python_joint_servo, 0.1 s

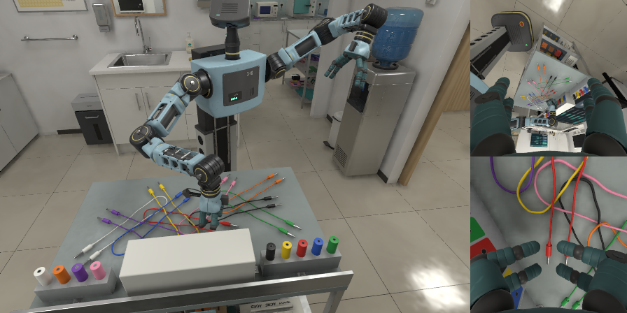R joints 35 60 -32 92 66 -98 -114, 474 -395 63, -1 0 -100, -67 74 1, 20, tips 19 -18 109, 19 18 109, -19 18 109, -19 -18 109. L joints 147 52 -124 87 -37 93 31, 452 227 406, -1 -40 -91, 100 -3 0, 112, tips 19 66 131, 19 -66 131, -19 -66 131, -19 66 131. Torso joints 727. Base. Camera 991 -684 734, -66 49 -57, 60 80 -1
right.servo_j([0.619, 1.039, -0.562, 1.613, 1.152, -1.711, -1.987])
right.gripper.move(0.020)
right.move_thumb(0.019, -0.018, 0.109)
right.move_index(0.019, 0.018, 0.109)
right.move_middle(-0.019, 0.018, 0.109)
right.move_ring(-0.019, -0.018, 0.109)
left.servo_j([2.559, 0.900, -2.165, 1.513, -0.652, 1.631, 0.539])
left.gripper.move(0.112)
left.move_thumb(0.019, 0.066, 0.131)
left.move_index(0.019, -0.066, 0.131)
left.move_middle(-0.019, -0.066, 0.131)
left.move_ring(-0.019, 0.066, 0.131)
torso.move(0.727)
base.move(0.000, 0.000, 0.000)

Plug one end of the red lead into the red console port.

right.servo_j([0.591, 0.972, -0.602, 1.551, 1.079, -1.633, -1.925])
